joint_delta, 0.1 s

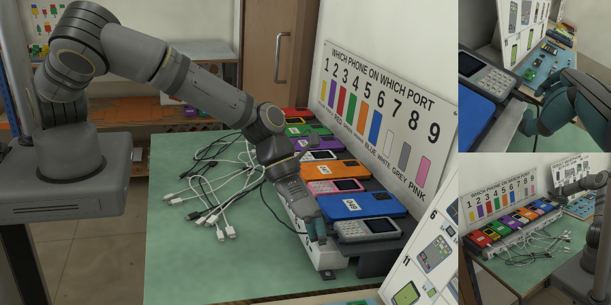R joints 65 49 52 97 83 -52 -47, 531 -292 72, 38 0 -93, -1 -100 0, 16, tips 14 20 91, 14 59 92, 5 37 62. Torso joints 564. Base. Camera 297 -776 502, 14 88 -46, 99 -15 1

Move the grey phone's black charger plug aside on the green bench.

R489459511541542428582499t500500500i500500500m500500500 B500500500
